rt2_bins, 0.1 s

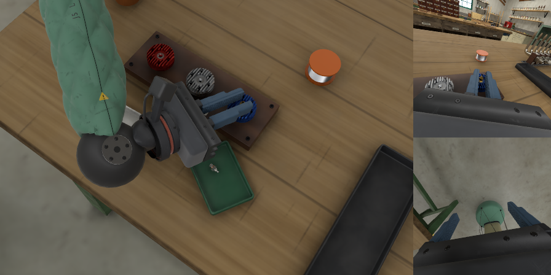R 642 3 236, 0 0 -100, 0 -100 0, 110. L 719 730 51, 32 92 -20, 94 -33 0, 15. Camera 873 446 619, -25 33 -91, 76 65 3

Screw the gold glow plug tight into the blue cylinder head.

0 128 128 128 128 128 128 0 127 129 132 122 129 147 221
